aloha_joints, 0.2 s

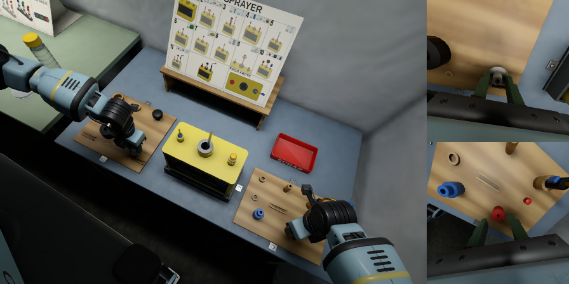R joints 113 72 -110 105 82 -68 -14, 442 -419 63, 0 0 -100, 76 -66 0, 45. L joints 107 43 -110 115 -108 70 -99, 414 189 32, -1 0 -100, 8 -100 0, 33. Torso joints 408. Base. Camera 222 -203 769, 43 19 -88, 49 -87 6
[1.869, 0.750, -1.919, 2.003, -1.882, 1.215, -1.736, 0.30, 1.973, 1.250, -1.924, 1.838, 1.439, -1.180, -0.239, 0.41, 0.408, 0.000, 0.000, 0.000]

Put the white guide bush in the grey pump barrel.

[1.869, 0.750, -1.919, 2.003, -1.882, 1.216, -1.736, 0.15, 1.973, 1.250, -1.924, 1.838, 1.439, -1.180, -0.240, 0.41, 0.408, 0.000, 0.000, 0.000]
